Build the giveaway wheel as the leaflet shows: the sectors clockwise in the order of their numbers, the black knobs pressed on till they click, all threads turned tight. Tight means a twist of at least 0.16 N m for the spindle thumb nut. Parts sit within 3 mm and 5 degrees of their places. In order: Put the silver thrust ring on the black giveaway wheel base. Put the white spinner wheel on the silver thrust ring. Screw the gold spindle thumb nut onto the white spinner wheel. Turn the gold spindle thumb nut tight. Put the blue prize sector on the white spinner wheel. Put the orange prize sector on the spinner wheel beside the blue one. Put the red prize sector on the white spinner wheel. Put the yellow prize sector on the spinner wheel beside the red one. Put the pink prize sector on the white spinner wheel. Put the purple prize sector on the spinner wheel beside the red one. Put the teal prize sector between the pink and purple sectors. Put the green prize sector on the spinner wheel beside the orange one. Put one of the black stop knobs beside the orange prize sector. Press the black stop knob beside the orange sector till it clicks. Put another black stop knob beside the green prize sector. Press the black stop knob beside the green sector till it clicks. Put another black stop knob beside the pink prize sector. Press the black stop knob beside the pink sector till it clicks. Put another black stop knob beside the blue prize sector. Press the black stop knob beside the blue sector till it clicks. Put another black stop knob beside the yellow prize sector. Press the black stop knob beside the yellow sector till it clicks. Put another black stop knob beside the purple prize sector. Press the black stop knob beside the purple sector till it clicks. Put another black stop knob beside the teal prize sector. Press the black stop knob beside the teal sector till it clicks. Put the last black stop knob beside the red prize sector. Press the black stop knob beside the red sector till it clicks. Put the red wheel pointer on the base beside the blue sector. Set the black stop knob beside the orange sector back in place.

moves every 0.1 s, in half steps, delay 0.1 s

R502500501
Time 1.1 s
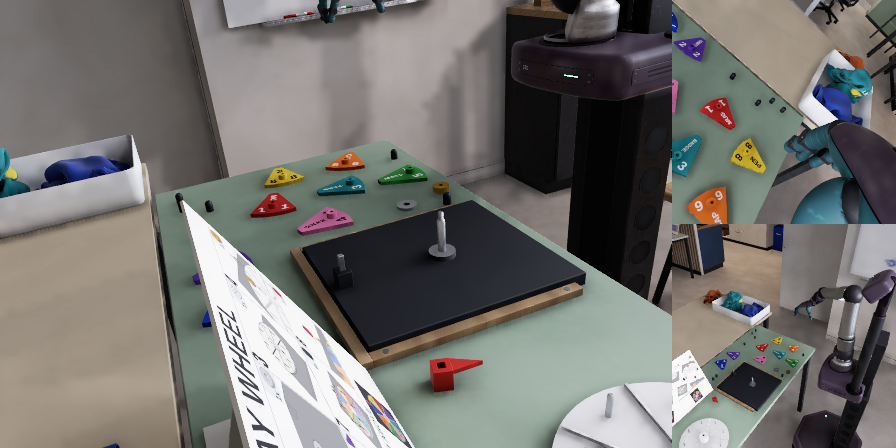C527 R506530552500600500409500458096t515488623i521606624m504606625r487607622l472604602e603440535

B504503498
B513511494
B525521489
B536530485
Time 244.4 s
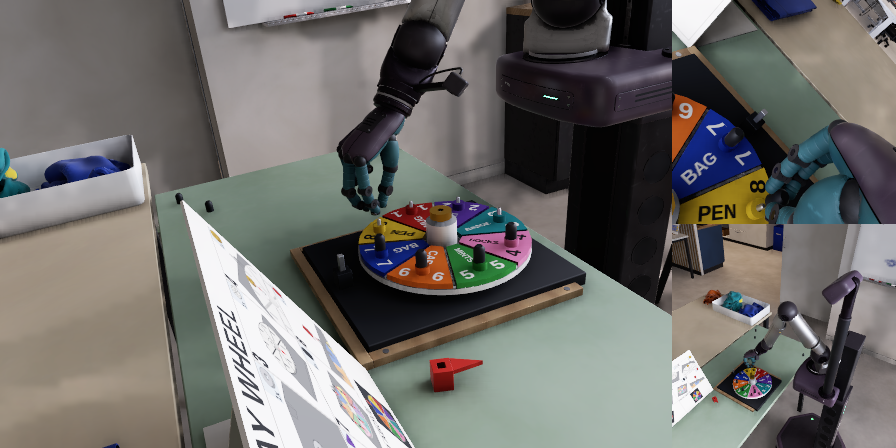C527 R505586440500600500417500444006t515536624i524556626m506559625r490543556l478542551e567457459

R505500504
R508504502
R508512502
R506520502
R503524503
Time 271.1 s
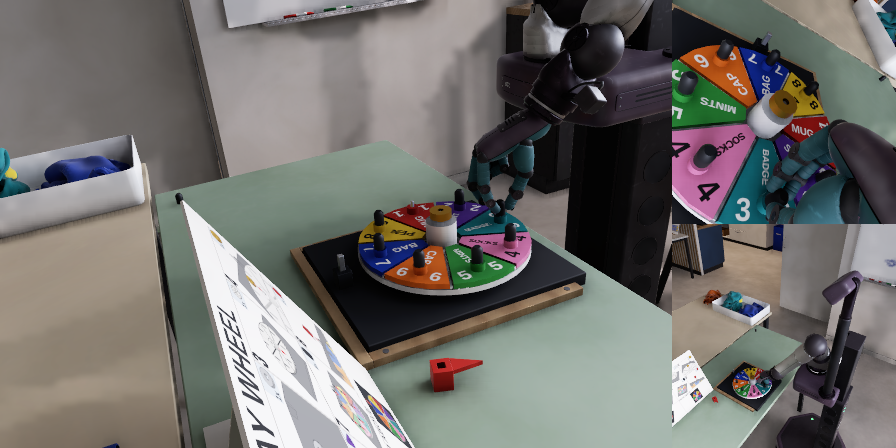C527 R551590437500600500400500510007t514536624i523557625m506559625r490543556l478542551e626465449

Rt500497500i500503500m500503500
Rt500495500i500505500m500505500
Rt501491500i500510500m500509500r500498504l501498504
Rt501493500i500507500m500505500r500499504l500499503
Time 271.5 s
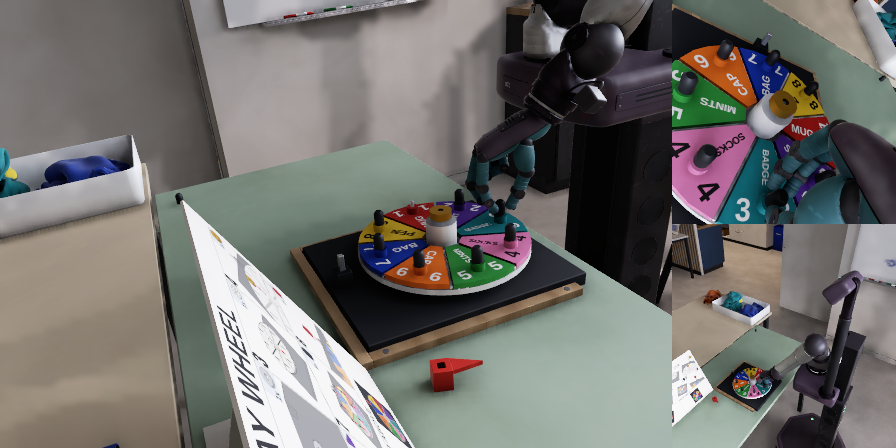C527 R551590437500600500400500510016t514532624i524562625m506563625r490543556l478542551e626465449

Rr500498507l501498506
Rl500500503
Rr500500503l500500503e491494502
R501496502r500500502l500500502
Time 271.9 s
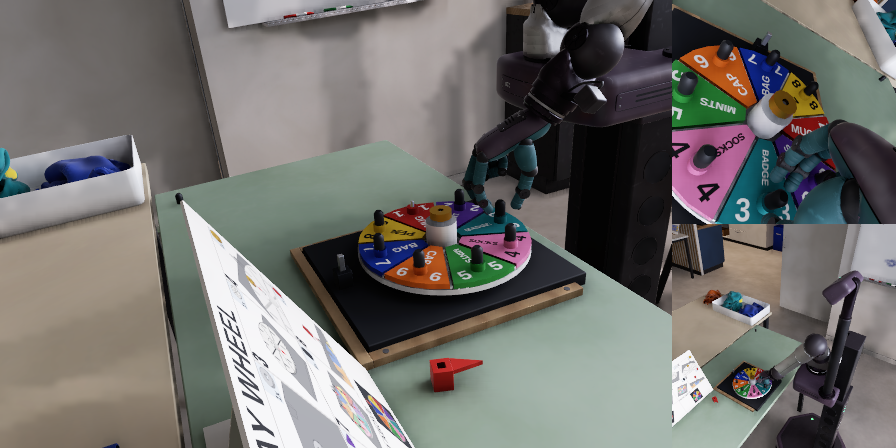C527 R551590437500600500400500510026t515526624i524567625m506567625r490540563l478540557e626465449

R499478502m500500501r500500502
R495462503e463450543
R474462509r500500501l501500501e446452535
R454476516r500500501
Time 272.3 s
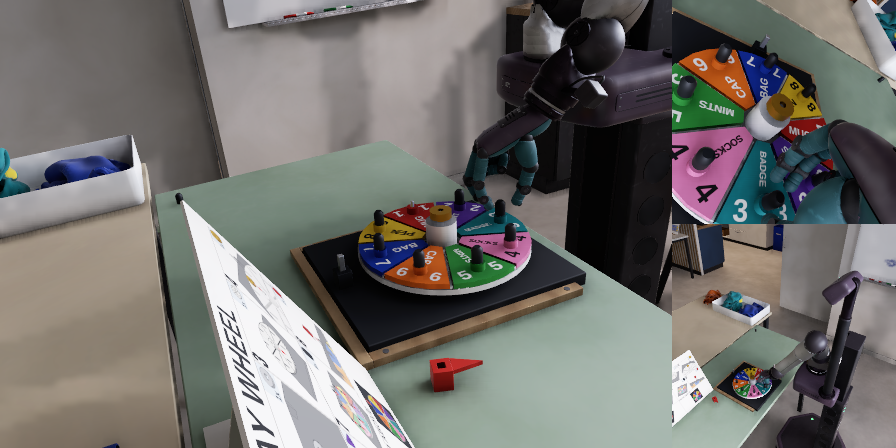C527 R550587437500600500400500510026t515526624i524567625m506567625r490540565l478539559e621459454

R456492515
R473504509
R491510504
R499516504
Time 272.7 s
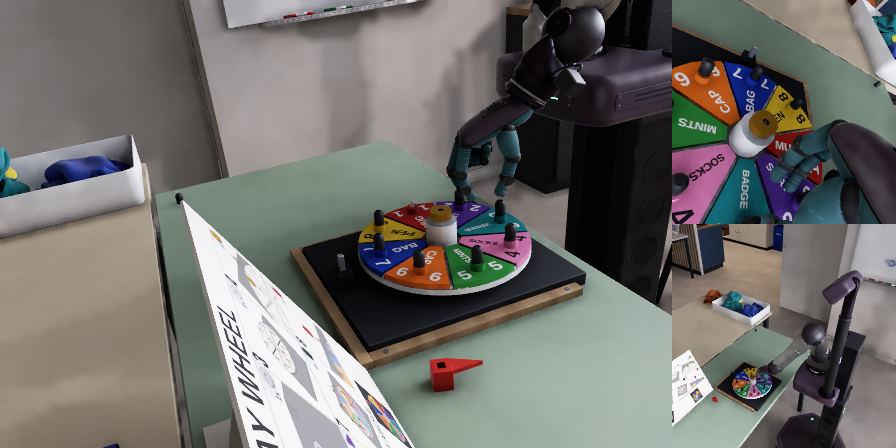C527 R544585439500600500400500510026t515526624i524567625m506567626r490540566l479540559e617459452

R503518503
R503518503
R503516503
Rt500499501
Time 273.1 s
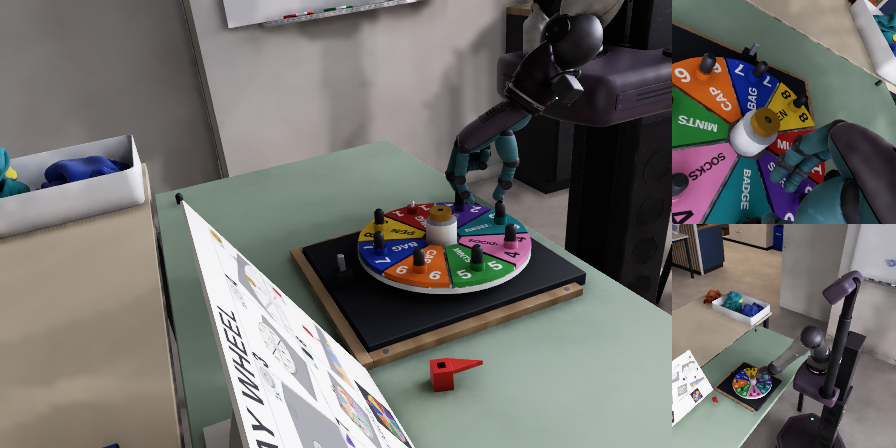C527 R545587439500600500400500510025t515528623i524567625m506567626r490540566l479540559e618461450

hold
Rt500498502
Rt500497502
hold
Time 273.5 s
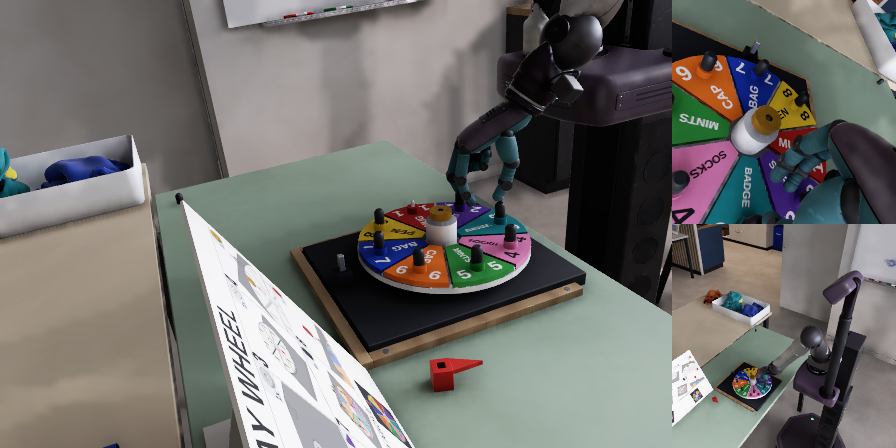C527 R545587439501600499400501510024t515528624i524567625m506567626r490540566l479540559e617460450

R499508502t500496502
R498496501
R493476502t500495501
R488450507
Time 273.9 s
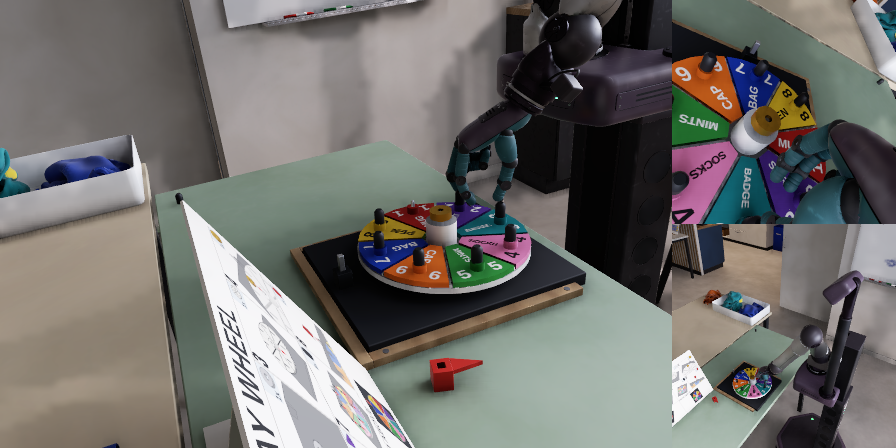C527 R545587439501600500400501510025t515527625i524567625m506567626r490540566l479540559e616459451

R465438521
R429448544t500501499
R395470562500502500500t500502499e445490497
R378488571t500502499e438512464
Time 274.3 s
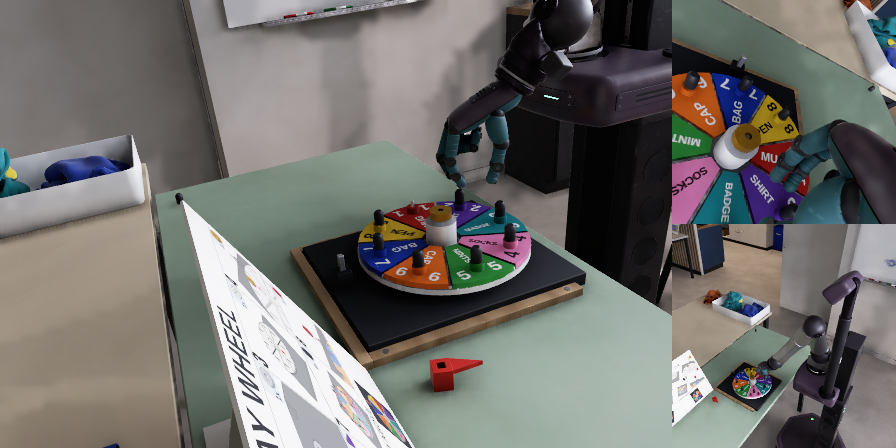C527 R538578443500600500400500510028t515524625i524567625m506567626r490540566l479540559e608452459

R370498576500502500500e428526446
R369504579499502502500t500501500e414534442
R369506581499504502500e401538445
R369508579
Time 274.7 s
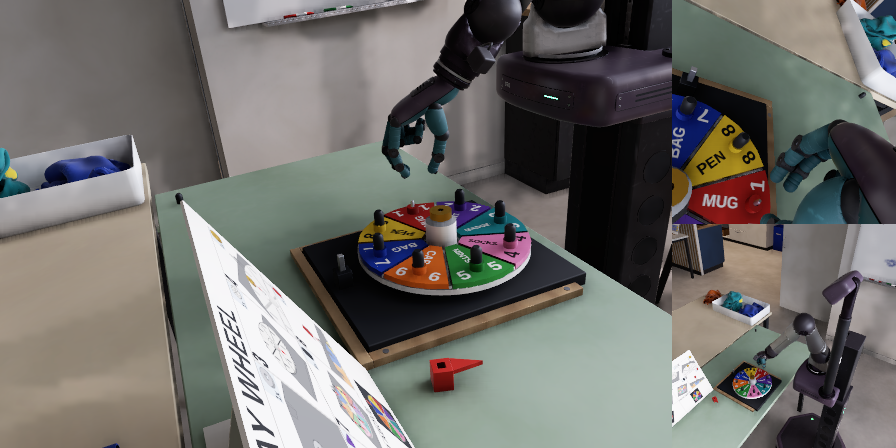C527 R517578454501600500401501511026t515526624i524567625m506567626r490540566l479540559e595456451

R371508580
R371510580500502500500
R371508580e372532505
R371508580499504502500e373528522
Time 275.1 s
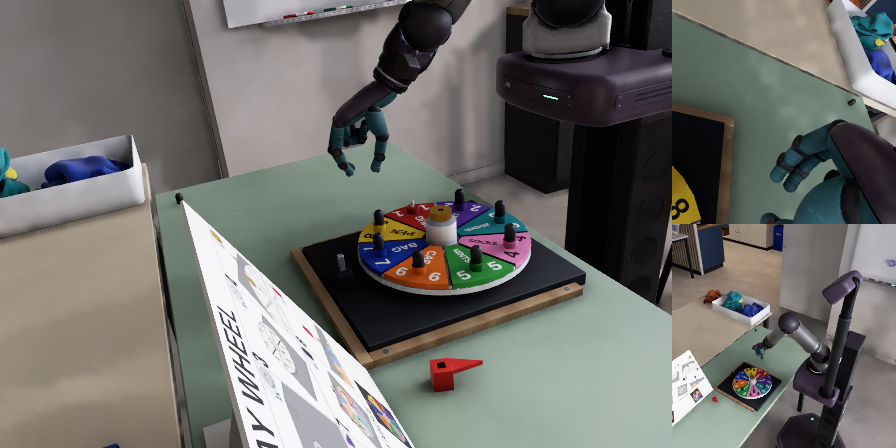C527 R496580466501600500401501512026t515526624i524567625m506567626r490540566l479540559e575462447

R371508580e376528535
R372508578e382530543
R370508577500502500500e387536545
R370508577
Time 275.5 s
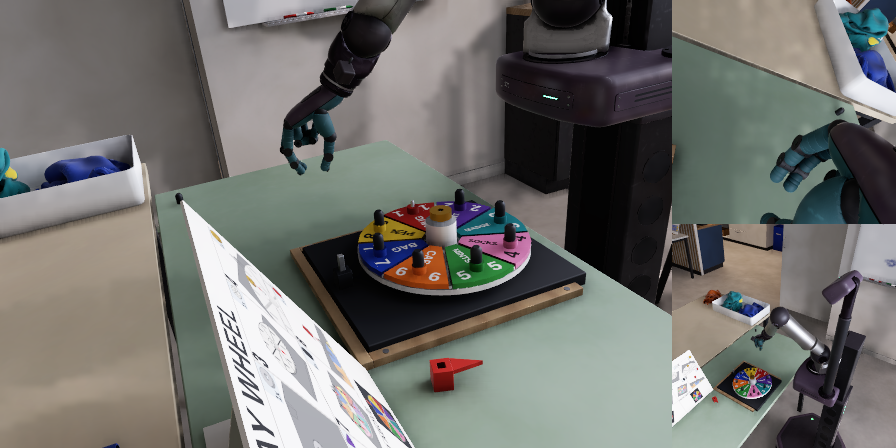C527 R474582478500600500401500513026t515526624i524567625m506567626r490540566l479540559e555466454

R371508580500504500500
R371508580
R371506580
R372508578499502502500e408582530
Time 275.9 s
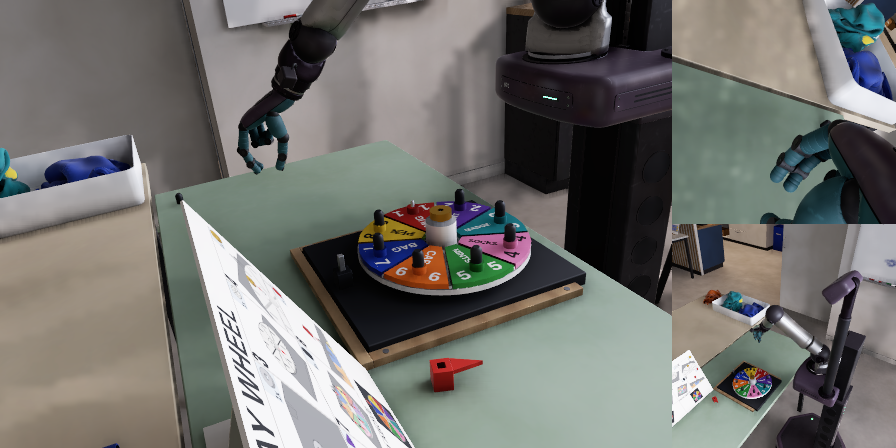C527 R453583491501600500401501515026t515526624i524567625m506567626r490540566l479540559e539476459

R372508578e414588534
R372510576499502502500
R370512577501504502500
R370516577
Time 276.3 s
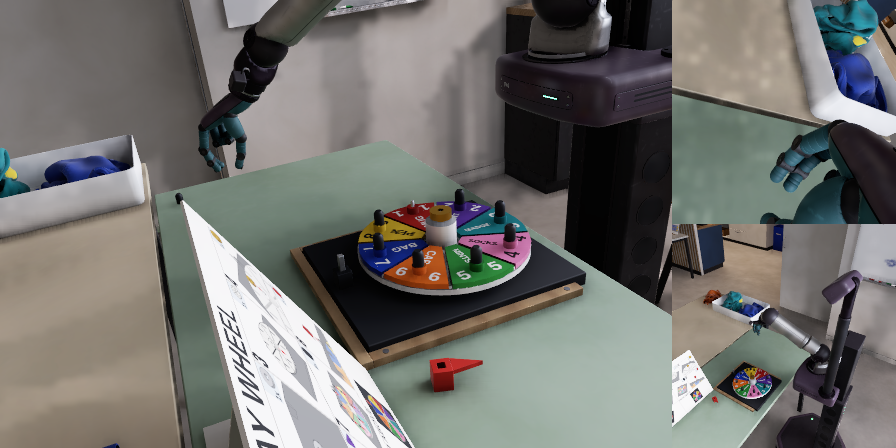C527 R432585503501600500401501516026t515526624i524567625m506567626r490540566l479540559e524491465

R372524576
R375532575499502502500
R392546565
R415560551
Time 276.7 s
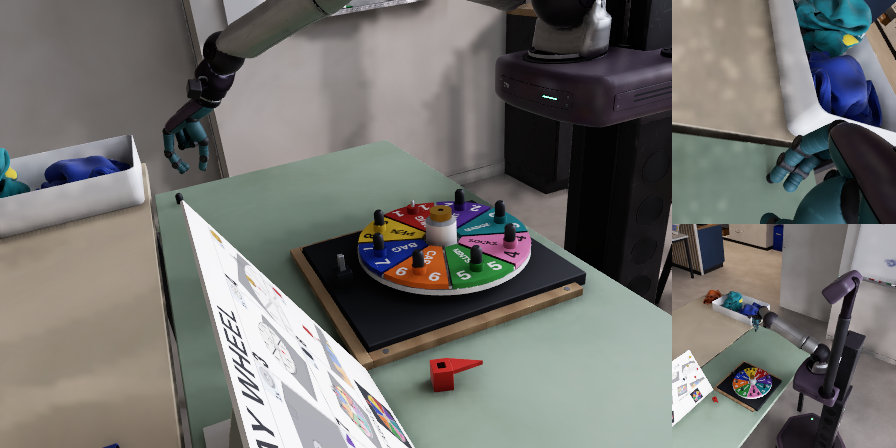C527 R411589515501600501402501518026t515526624i524567625m506567626r490540566l479540559e512510480

R446558530
R471540515
hold
hold
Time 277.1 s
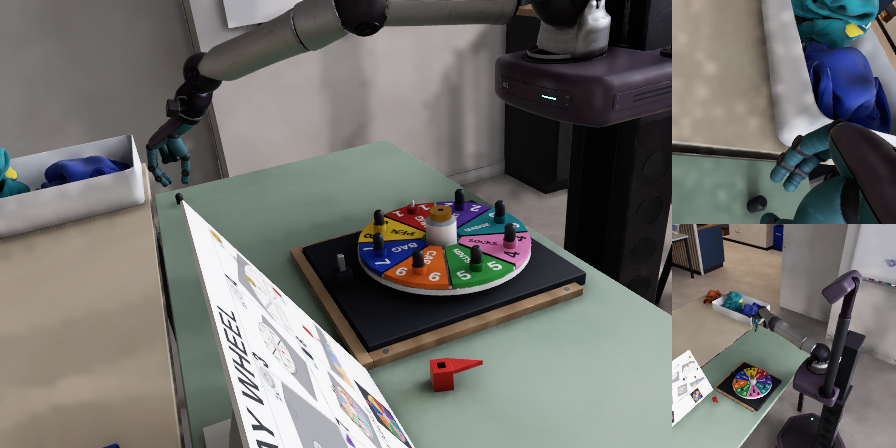C527 R402598521501600500402501518026t515526624i524567625m506567626r490540566l479540559e509521489

hold
hold
R502518499
R502536499t500505500i500496500m500495500
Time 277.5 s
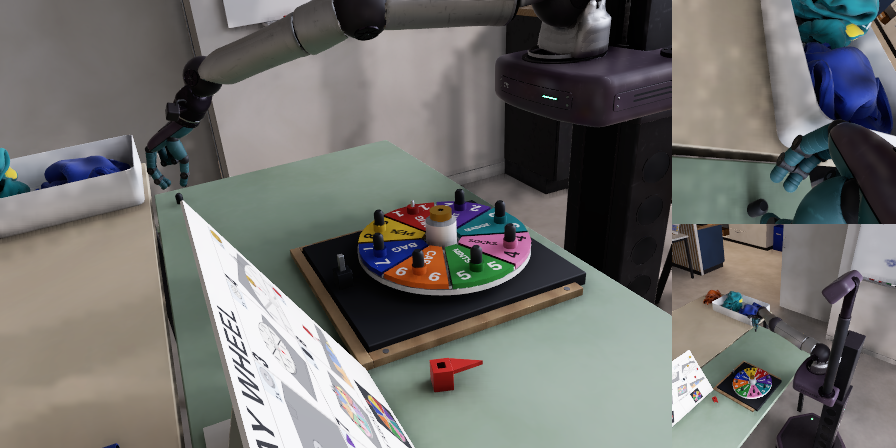C527 R401598521500600500402500518026t515526624i524567625m506567626r490540566l479540559e509522489

R504546499e497538503
R504542501t500505500i500496500m500494500
R504526501t500504500i500496500m500494500
Rt500504500i500496500m500494500
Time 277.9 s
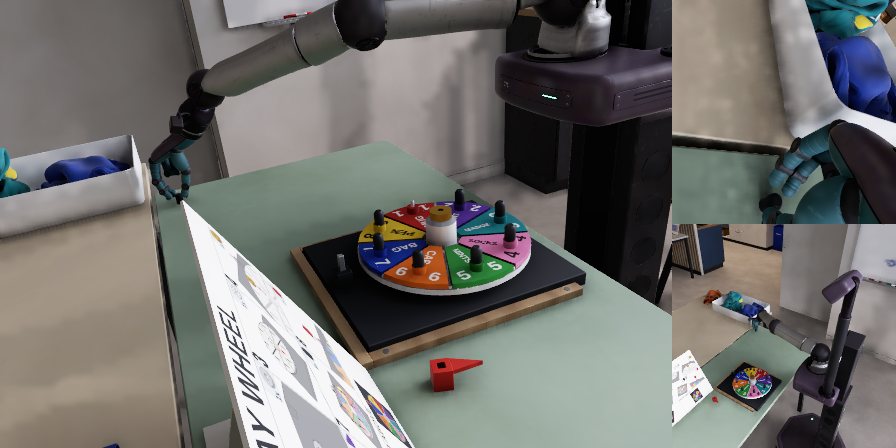C527 R401605520500600500402500518014t515532624i524563625m506560626r490540566l479540559e508527490

R502502501t500504500i500496500m500494500
Rt499500500i500495500m500499499
Ri500495500m500500499
Ri500495500
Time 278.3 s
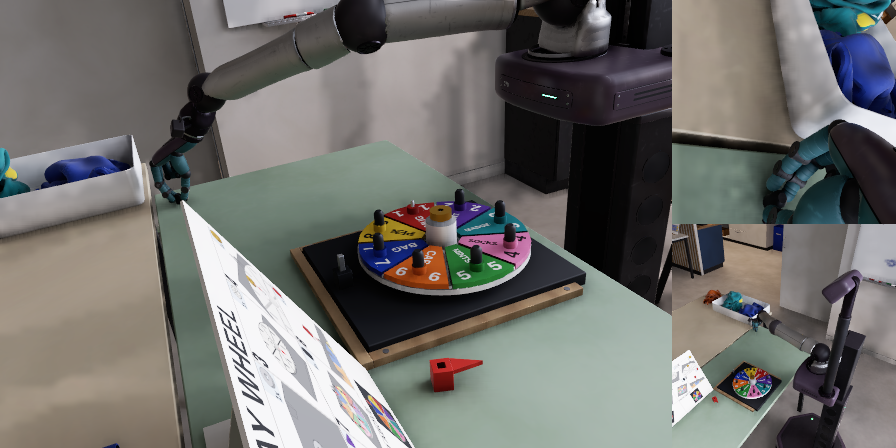C527 R401606520500600500402500518010t515533625i524557626m506558625r490540566l479540559e508527490

Rt500504499i500500499m500498499
Rt501509498i499499499m500496499r500500499l500500499
Rt502512497i499497499m500495498r500500497l500500497
Rt501510497i499496499
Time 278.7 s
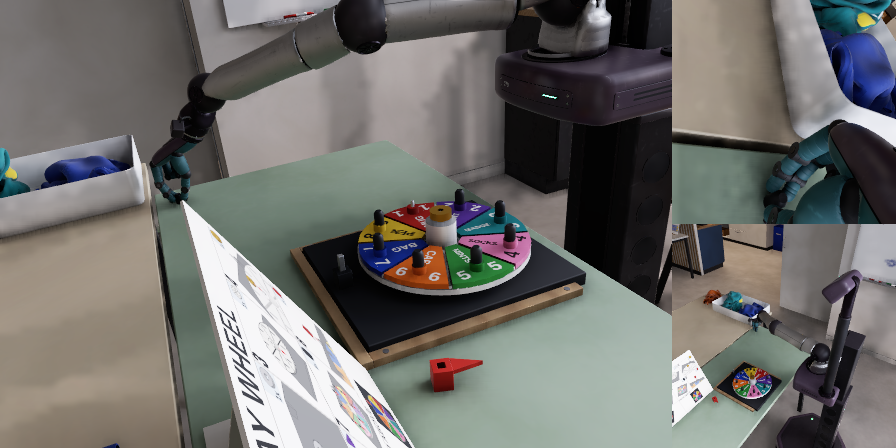C527 R401606520500600500402500518008t515535624i524557625m506558625r490540565l479540558e508527490

Ri499495498m500495498r500500497
Rr500500497l501501498
R504498501l501501498
Rt501510497r500500497l501501498
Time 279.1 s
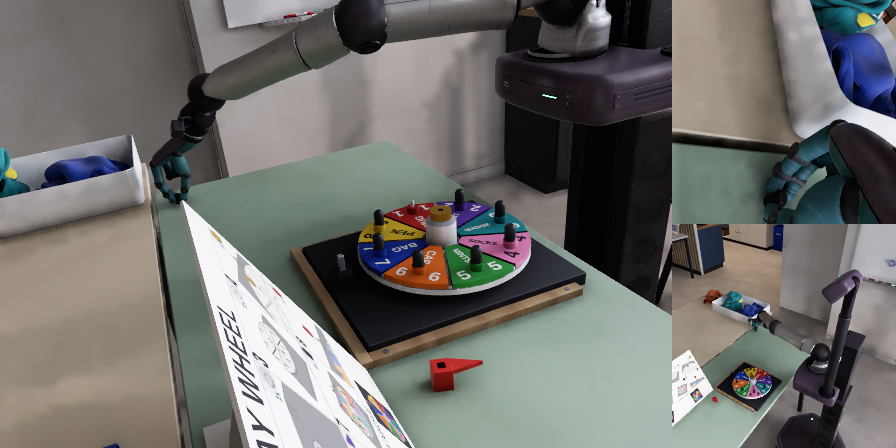C527 R401606520500600500402500518007t515535624i524557625m507557625r490540561l479540555e508527490

Rm499494497l500500498
Rr500501497l500500498
Ri499495498l500500498
Rr500501498l500501498
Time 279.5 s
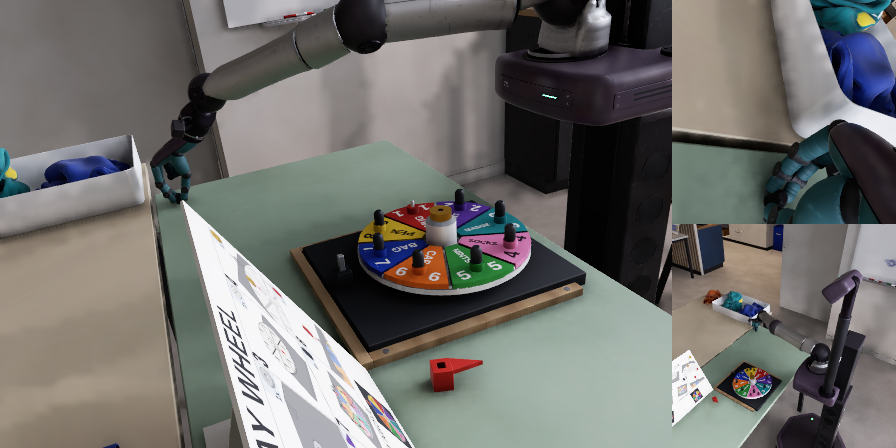C527 R402606521500600500402500518007t516535624i524557625m506557625r490541558l479541553e508527490

Rt500511497r500501498
R502480501
R502448501r500501499
R517420492499496502500t501512496i499494498r500501499
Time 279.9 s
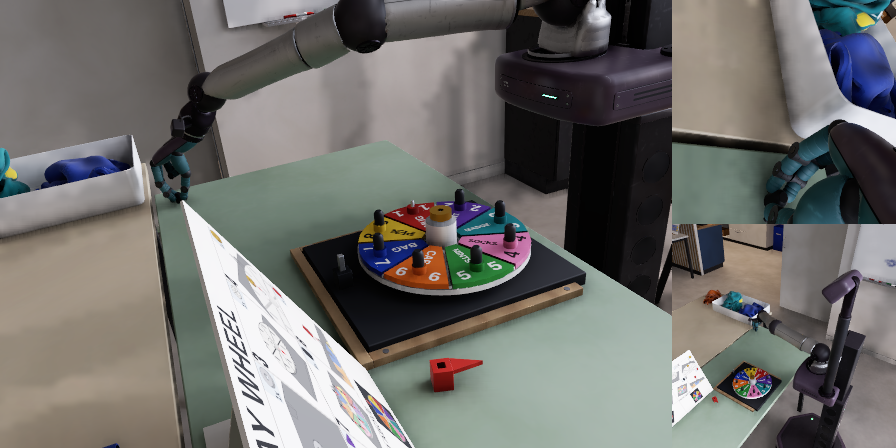C527 R401604521500600500402500518007t515535624i524557625m506557625r490542556l478542551e508525489

R544406477499490502500
R577414457500480500500m500494497
R604434440500472500500m500493497e546362432
R622456429501468498500
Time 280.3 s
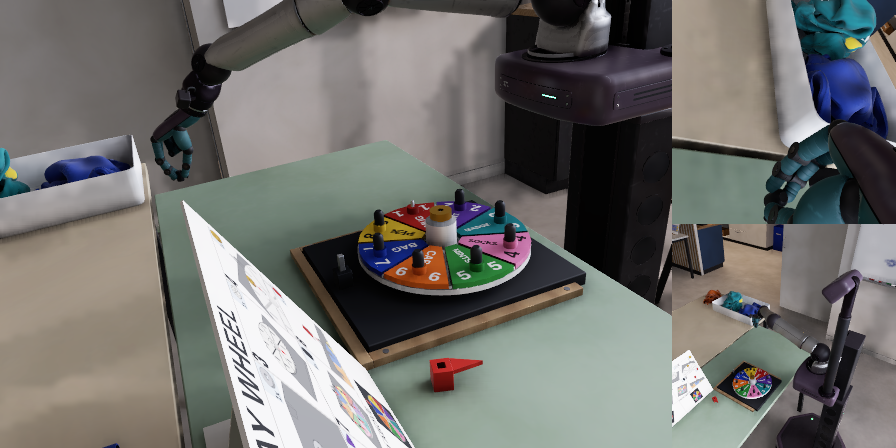C527 R411590516499600500400499509006t516535624i524557625m506557625r490543556l478542551e513506480

R630470425501464498500
R634478422501464498500
R634482424501462498500e565390483
R634486422499462498500e566402486
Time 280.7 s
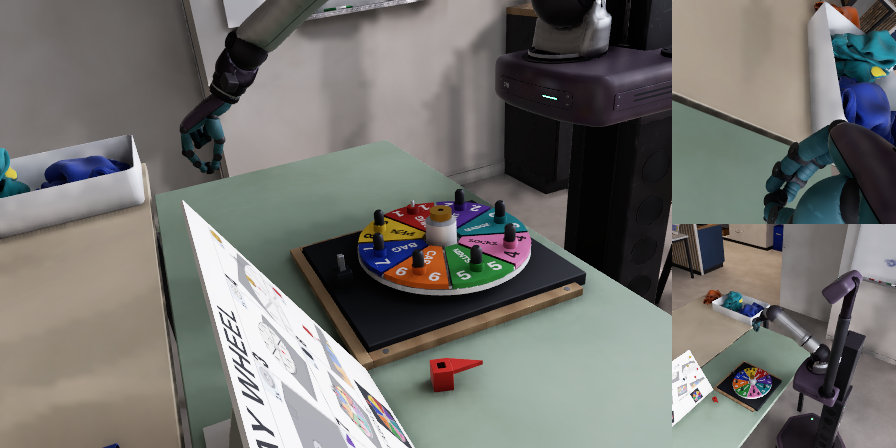C527 R431585504499600500401499490006t516535624i524556625m506557625r490543556l478542551e523485475

R634486424499462498500e566414488
R634486424499462498500
R633486426501464498500
R633486426500464500500
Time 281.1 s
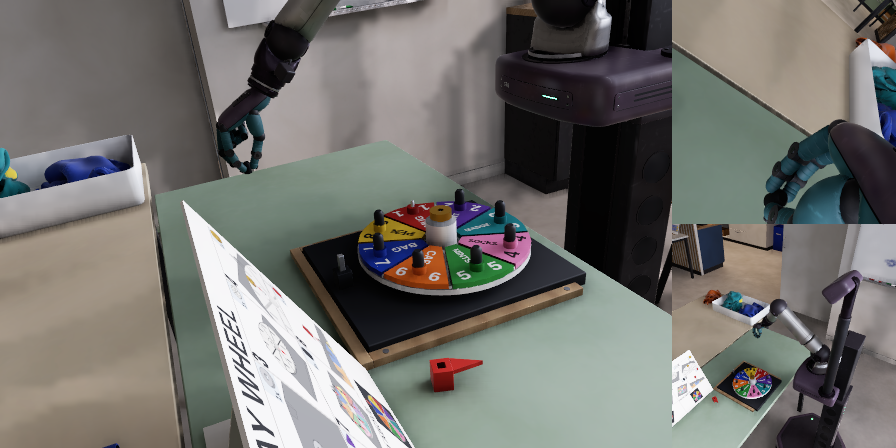C527 R453583491500600500405500470006t516535624i524556625m506557625r490543556l478542551e535471474

R633486426500464500500
R633486426500462500500
R631486425501462498500e571448491
R631486425499462498500e573452494
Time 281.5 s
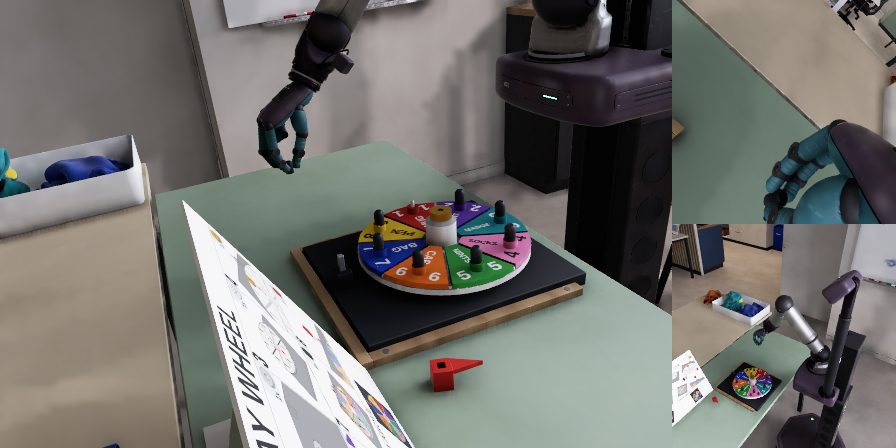C527 R474581479499600500413499451006t516535624i524556625m506557625r490543556l478542551e546460473

R631486425499464498500
R631488427499464498500
R631492425498464499500
R631498425500464500500
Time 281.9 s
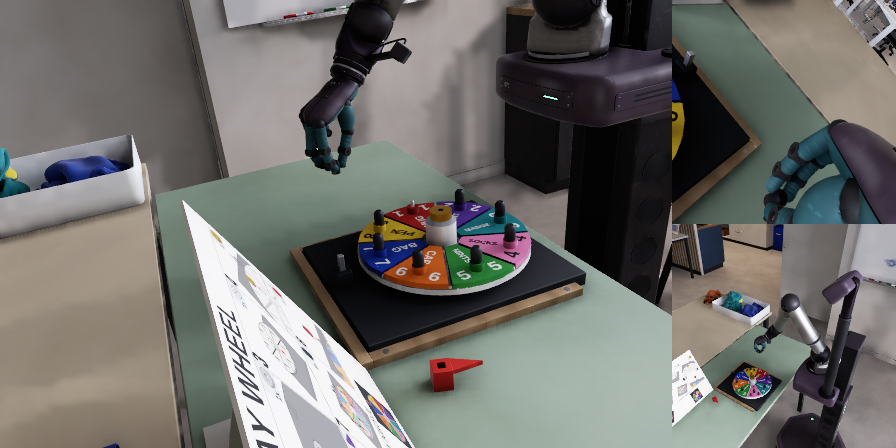C527 R495579467500600500425500434006t516535624i524556625m506557625r490543556l478542551e558453473

R631506425500464500500
R620520434501466498500
R598538447501472498500
R568542465499480498500
